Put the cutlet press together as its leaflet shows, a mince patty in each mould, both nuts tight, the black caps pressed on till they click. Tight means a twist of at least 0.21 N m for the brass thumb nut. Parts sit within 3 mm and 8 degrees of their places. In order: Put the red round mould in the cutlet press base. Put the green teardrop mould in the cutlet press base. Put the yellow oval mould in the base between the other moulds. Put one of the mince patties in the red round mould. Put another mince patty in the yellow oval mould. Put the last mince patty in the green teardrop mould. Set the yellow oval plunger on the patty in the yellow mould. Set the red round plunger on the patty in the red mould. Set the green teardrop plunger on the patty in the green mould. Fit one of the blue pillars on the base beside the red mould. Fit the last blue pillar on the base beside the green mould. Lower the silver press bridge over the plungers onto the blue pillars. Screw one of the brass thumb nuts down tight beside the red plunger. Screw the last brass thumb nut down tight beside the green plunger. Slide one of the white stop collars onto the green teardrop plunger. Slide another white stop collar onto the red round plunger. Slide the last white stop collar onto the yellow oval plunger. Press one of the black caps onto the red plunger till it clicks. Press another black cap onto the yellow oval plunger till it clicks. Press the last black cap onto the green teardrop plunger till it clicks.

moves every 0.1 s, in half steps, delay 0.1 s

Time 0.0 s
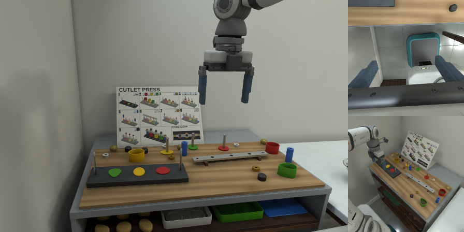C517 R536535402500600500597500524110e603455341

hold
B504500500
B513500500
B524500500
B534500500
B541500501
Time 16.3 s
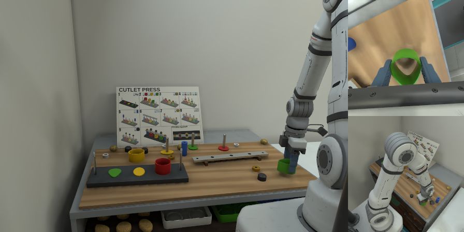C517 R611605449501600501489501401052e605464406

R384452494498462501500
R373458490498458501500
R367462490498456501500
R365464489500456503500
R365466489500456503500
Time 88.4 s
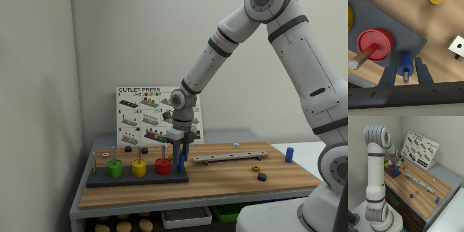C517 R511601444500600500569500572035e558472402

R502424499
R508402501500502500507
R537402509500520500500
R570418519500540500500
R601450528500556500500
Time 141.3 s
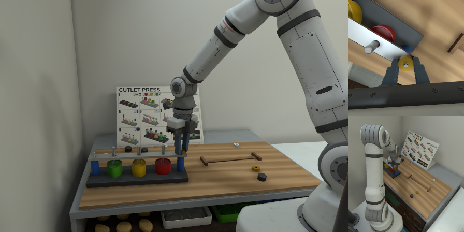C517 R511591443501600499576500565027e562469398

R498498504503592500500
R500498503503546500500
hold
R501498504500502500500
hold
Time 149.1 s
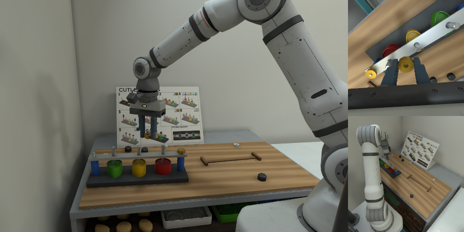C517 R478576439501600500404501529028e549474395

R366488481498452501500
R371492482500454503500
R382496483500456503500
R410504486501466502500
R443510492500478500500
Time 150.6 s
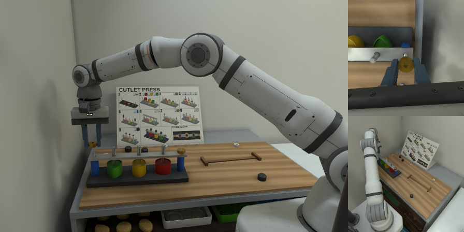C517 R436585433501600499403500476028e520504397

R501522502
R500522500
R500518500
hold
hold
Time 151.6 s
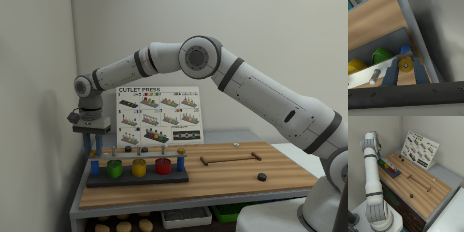C517 R437591432500600500403500526027e519505398

R498498501500614500500
R498498501500614500500
R498498501500612500500
R498498501498612501500
R500498503498614501500
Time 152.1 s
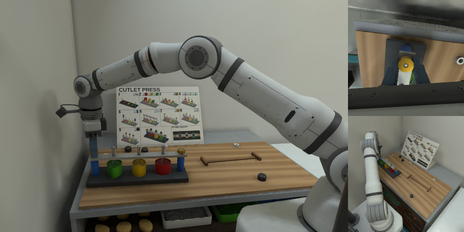C517 R437591432500600500480500598027e519505397

R498498504498614501500
R498498504500614500500
R498498504500614500500
R498498504498614501500
R498498504498614501500
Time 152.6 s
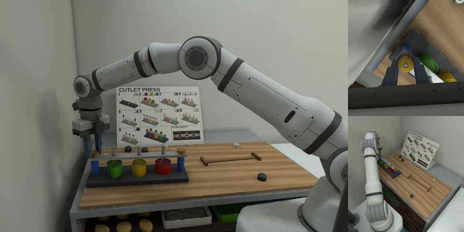C517 R437591432501600500565500576027e519506398

R498498504500614500500
R498498504501614502500
R498498504501606502500
R498498504500568500500
R500498503501528502500
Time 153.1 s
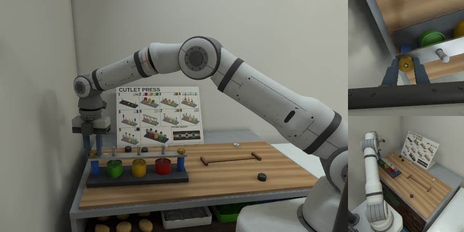C517 R437591432501600499598499480027e519506398

hold
hold
R500498503500500500510
R500498503500500500507
R500498503
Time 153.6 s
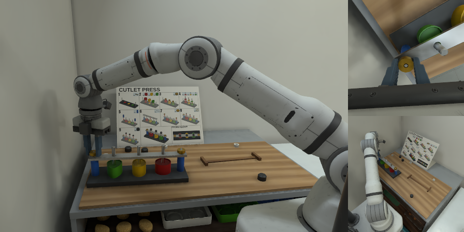C517 R437591432500600499597499474029e519506398

hold
R500498500501492502500
R500500500500454500500
R500500500500410500500
R500500500500388500500
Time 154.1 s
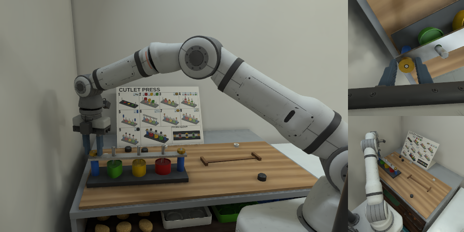C517 R437591433500600500599500487034e519505398

R500498500500384500500
R502498499500382500500
R500500500501382502500
R500500500501384502500
R500500500502384499500
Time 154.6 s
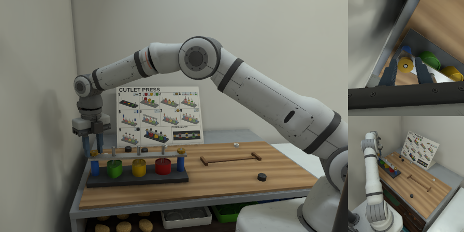C517 R437591433500600499561500579034e519505398

R500500500502382499500
R500500500500382500500
R502498499500384500500
R502500499500384500500
R499500498500382500500
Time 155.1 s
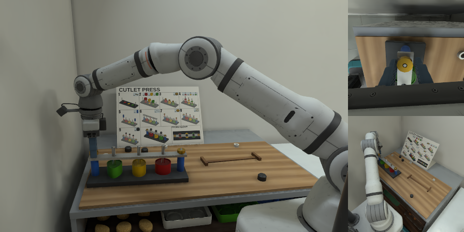C517 R437591433500600500462500592034e519506398

R500500500500382500500
R500498500500384500500
R500500500501384502500
R500500500501384502500
R500500500500390500500
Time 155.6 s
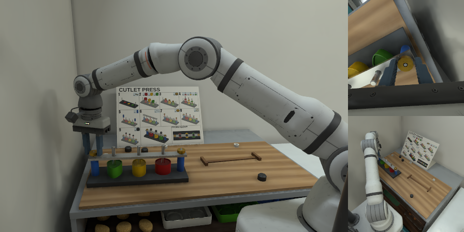C517 R437591433500600500401500512034e519506398

R500498500500430500500
R500500500500472500484
hold
hold
hold
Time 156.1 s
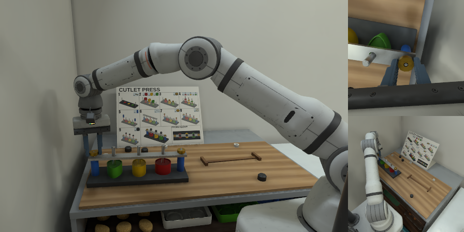C517 R437591433500600500408500460029e519506398

R500500500500508500500
R500500500500548500500
R500500500500590500500
R500500500500612500500
R500500500500616500500
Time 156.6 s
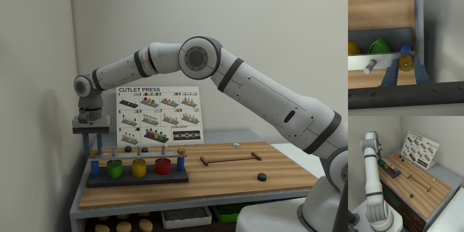C517 R437591433500600500400500492028e519506398

R500500500500618500500
R497500500500618500500
R497498500500618500500
R498498501500616500500
R498498501500616500500
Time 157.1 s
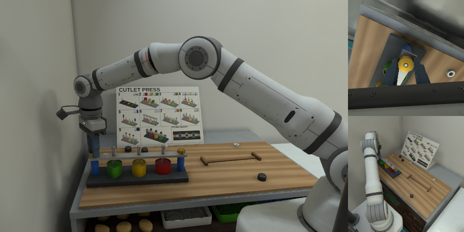C517 R437591432501600500453501588027e519505398

R497498502500618500500
R497498502500618500500
R497498502501618502500
R498498504501616502500
R498498504501616502500
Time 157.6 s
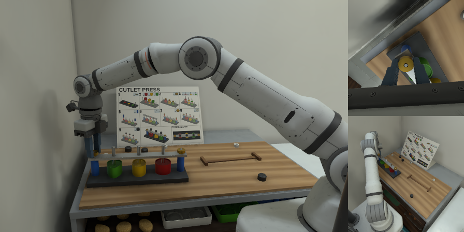C517 R437591432501600500545500590027e519506398

R498498504500618500500
R498498504500618500500
R498498504501618502500
R498498504501610502500
R498498504500570500500
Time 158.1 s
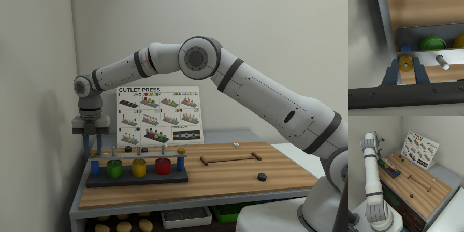C517 R437591432500600499600500505027e519506398

hold
R501498504501504502500
hold
hold
R501498504502500499510
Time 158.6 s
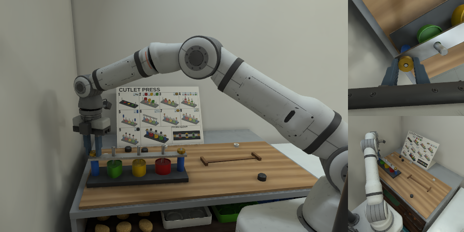C517 R437591432500600499597500474027e519505398

R501498504502500499507
hold
hold
R499500498501492502500
R499500498500452500500
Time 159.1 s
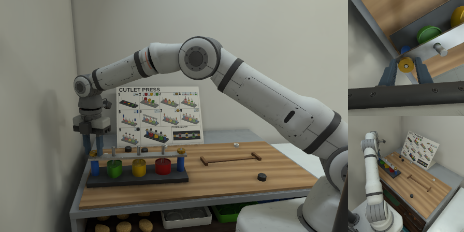C517 R437591433501600500597499474034e519506398

R500498500500410500500
R500498500500388500500
R500500500500384500500
R500500500500382500500
R500500500500382500500
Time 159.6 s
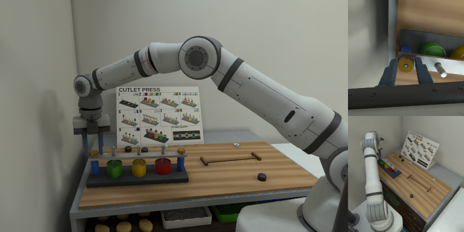C517 R437591433500600500589500546034e519505398

R500498500500382500500
R500500500500384500500
R500500500500384500500
R500500500500384500500
R502498499500382500500
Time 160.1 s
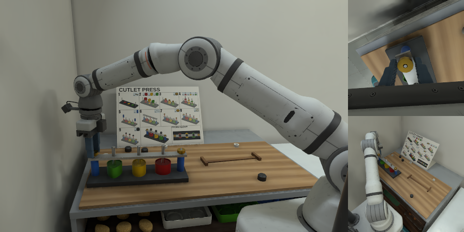C517 R437591433500600499503501600034e519506398

R502500499501382502500
R500500500501382502500
R500500500502384499500
R500500500502384499500
R500500500500384500500
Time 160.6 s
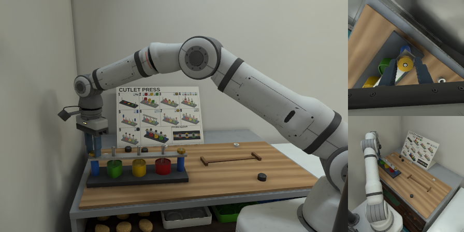C517 R437591433501600500409501543034e519506398

R500498500500382500500
R500498500500390500500
R500500500500430500500
R500500500500474500483
hold
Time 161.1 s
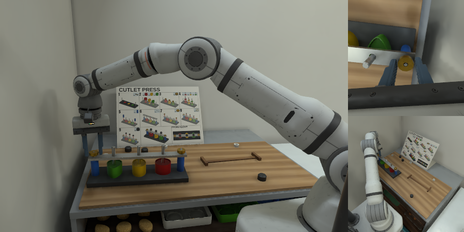C517 R437591433501600500408501461034e519506398

hold
hold
R500500500500508500500
R500500500500546500500
R500500500500588500500
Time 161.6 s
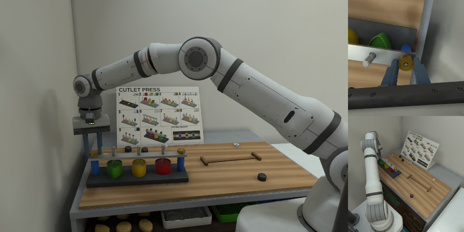C517 R437591433501600500407501463028e519506398

R500500500500612500500
R499500498500618500500
R499500498500618500500
R497500500501616502500
R498500501501616502500
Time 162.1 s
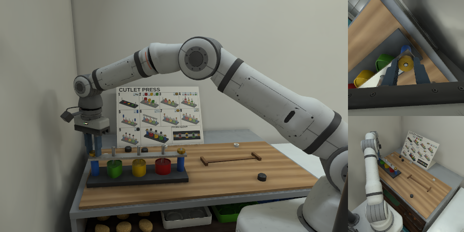C517 R437591433501600500415501552027e519506398

R498500501500618500500
R498500501500618500500
R497500502501618502500
R497500502501616502500
R497498502500616500500
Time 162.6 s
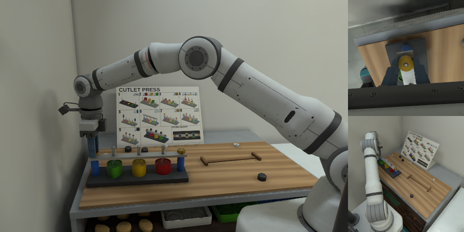C517 R437591432501600500514500599027e519505398

R497498502500618500500
R498498504501618502500
R498498504501618502500
R498498504500616500500
R498498504500616500500
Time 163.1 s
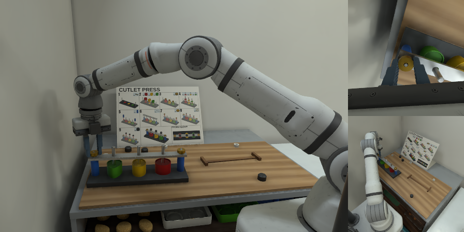C517 R437591432500600499589500546027e519505398

R499498506500610500500
R499498506502572499500
hold
hold
hold
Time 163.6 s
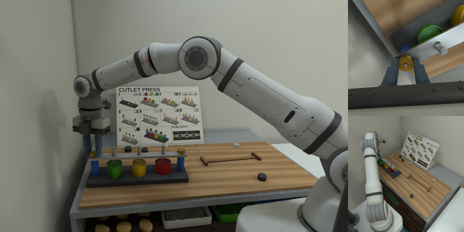C517 R437591432500600499597499474027e519506398

R501498504500500500510
R501498504500500500507
hold
hold
R500500500500474500500
R500500500501430502500
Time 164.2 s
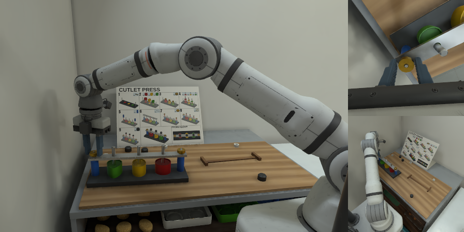C517 R437591433500600499597499474034e519506398

R500500500501396502500
R500498500502384499500
R500498500502382499500
R500500500500382500500
R502500499500384500500
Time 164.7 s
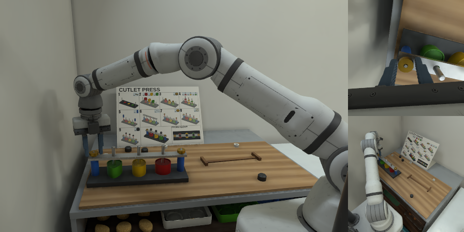C517 R437591433500600500583500556034e519505398

R500500500500384500500
R499500498500382500500
R500500500500382500500
R500498500500384500500
R500498500500384500500
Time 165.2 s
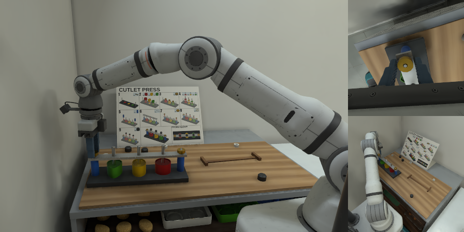C517 R437591433500600499492501600034e519506398

R500500500500384500500
R500500500501382502500
R500500500501382502500
R502500499502384499500
R500500500502384499500
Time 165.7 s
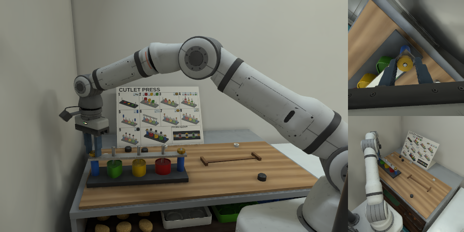C517 R437591433500600499409500542034e519505398

R500500500500382500500
R500498500500408500500
R500498500500454500500
R500500500500486500484
hold
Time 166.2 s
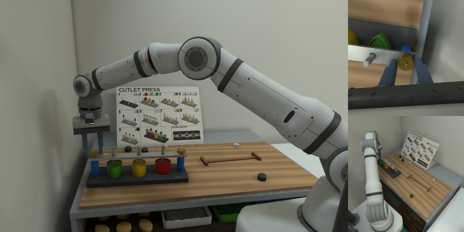C517 R437591433501600500408501461034e519506398

hold
hold
hold
hold
R500500500500526500500
R500500500500572500500
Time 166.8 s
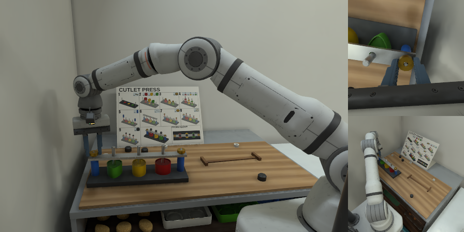C517 R437591433501600500408501460028e519506398

R500500500500604500500
R500500500501616502500
R499498498501616502500
R499498498500616500500
R497498500498618501500
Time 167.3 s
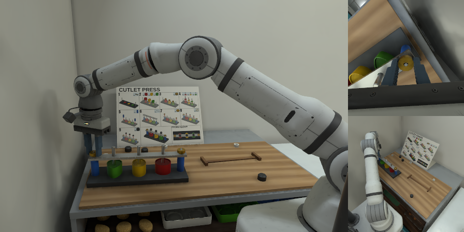C517 R437591433500600500410500543027e519505398

R497498500498618501500
R497498500500618500500
R497498502500616500500
R497498502498616501500
R497498502500618503500
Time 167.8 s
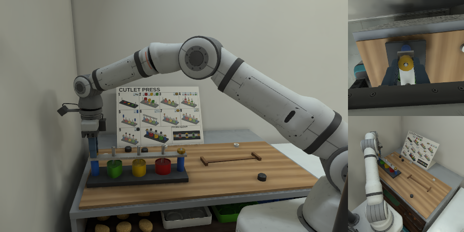C517 R437591432501600500493500600027e519505398

R497498502501618502500
R497498502501618502500
R498498504501618502500
R498498504500616500500
R498498504500616500500
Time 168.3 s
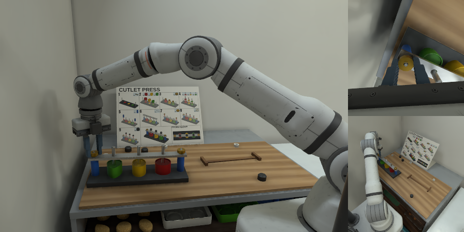C517 R437591432501600500584500555027e519505398

R499498506501618502500
R499498506501592502500
R499498506501548502500
hold
hold
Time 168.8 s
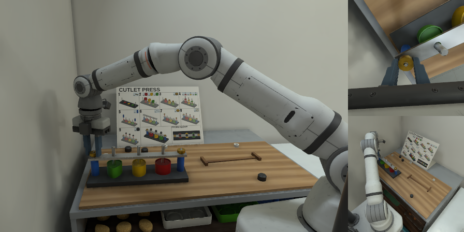C517 R437591432500600499597499474027e519506398

hold
R499498506500498500510
R499498506500498500507
hold
hold
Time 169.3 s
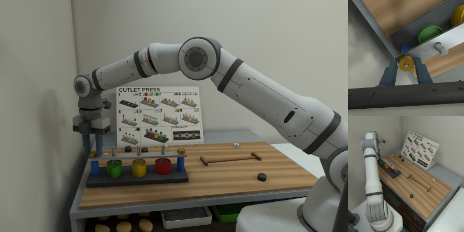C517 R437591433500600499597499474037e519506398

R502500499503474500500
R502500499501430502500
R500498500500396500500
R500498500500384500500
R500500500500384500500
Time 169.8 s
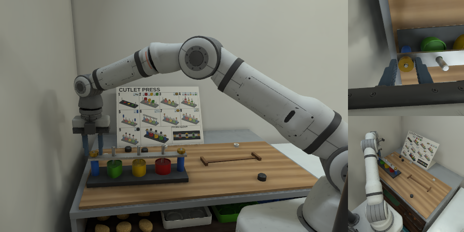C517 R437591433500600500593500537034e519505398

R502500499500384500500
R500500500502382499500
R500500500500382500500
R500498500500384500500
R500498500500384500500
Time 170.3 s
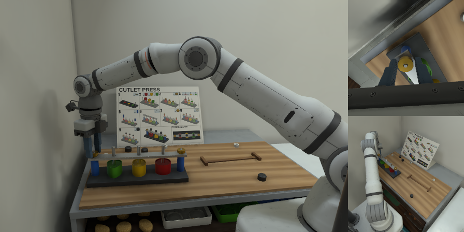C517 R437591433500600499524501597034e519506398

R500500500500382500500
R500500500500382500500
R500500500501384502500
R500500500501384502500
R502500499500384500500
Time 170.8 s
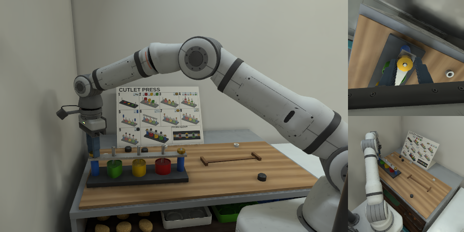C517 R437591433500600500420500560034e519505398

R500500500500382500500
R500498500500382500500
R500498500501384502500
R500500500501408502500
R500500500500452500500
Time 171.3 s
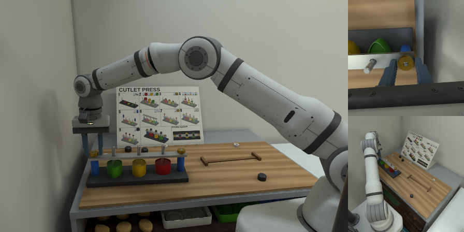C517 R437591433500600500404500472034e519506398

R500500500500486500483
R500500500500500500500
hold
hold
hold
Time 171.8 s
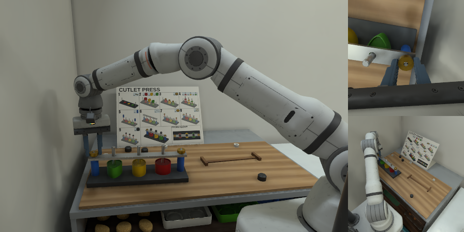C517 R437591433500600500408500460028e519506398

hold
R500500500500526500500
R500500500500570500500
R500500500500604500500
R500498500500616500500
